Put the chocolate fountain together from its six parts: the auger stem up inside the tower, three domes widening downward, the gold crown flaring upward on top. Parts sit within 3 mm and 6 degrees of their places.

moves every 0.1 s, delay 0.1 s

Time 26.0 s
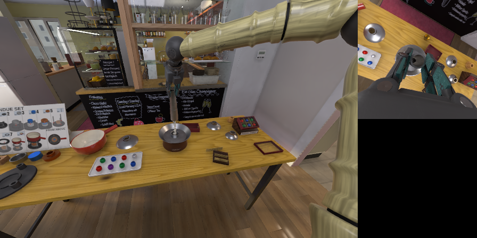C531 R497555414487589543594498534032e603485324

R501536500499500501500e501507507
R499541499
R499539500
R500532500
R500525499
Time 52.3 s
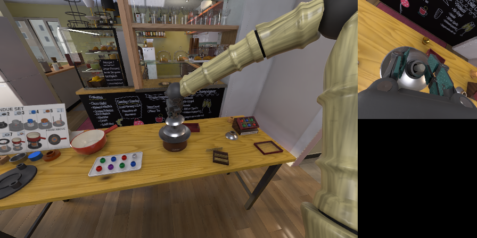C531 R496589418488578561593488534047e589481326

hold
hold
R500500500499500502500
R501501500498500504500
R502503501497500507500
R502506501497500509500
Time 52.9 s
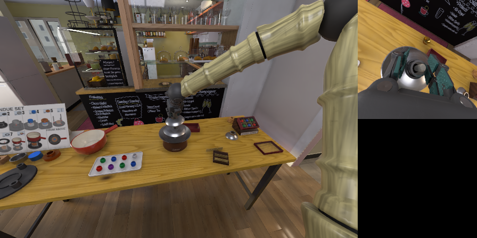C531 R496589418486578561593490534047e592482326

R502513500498500506500
R501518500
R499515500
R499509499
hold
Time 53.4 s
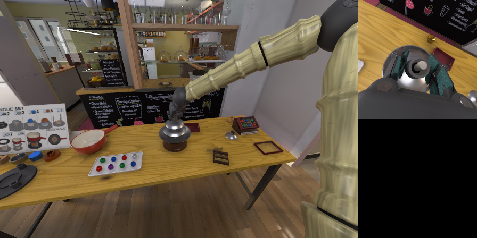C531 R497596418479579558594500534047e596487330

hold
hold
R500502500500500500521
hold
hold
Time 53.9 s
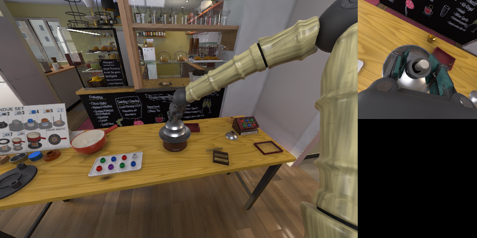C531 R497597418479579558594500534050e596487330

hold
hold
hold
hold
R500498499
R501495496
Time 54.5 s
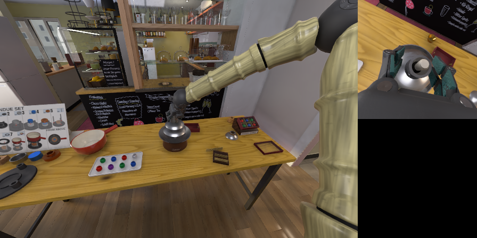C531 R497597418479579558594500534068e596487330

R503488488
R506482481
R508476476
R510476476500501500500
R514484479499504500500
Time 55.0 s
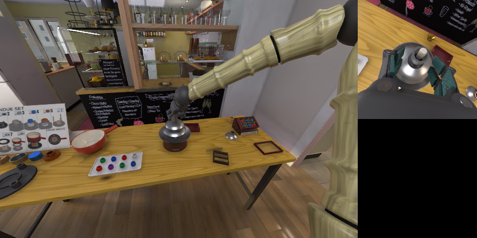C531 R500590411479578558594500534068e601483323

R520494484499507500500
R532505490499509499500
R542514494499511499500
R549518500499513500500
R550520504499514500500
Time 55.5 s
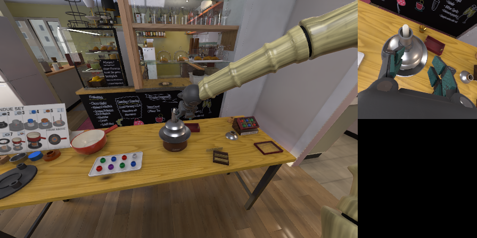C531 R515588403487579560598500521068e610480314

R550521508499514500500
R549520511500513500500
R550519513500514499500
R549519515499514499500
R547518516499514500500
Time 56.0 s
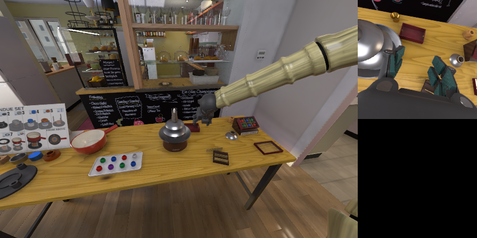C531 R542600408502580560600501495068e621486313

R548518517500514500500
R548518518500513499500
R547519519499513499500
R546518521499514500500
R547517521500514500500
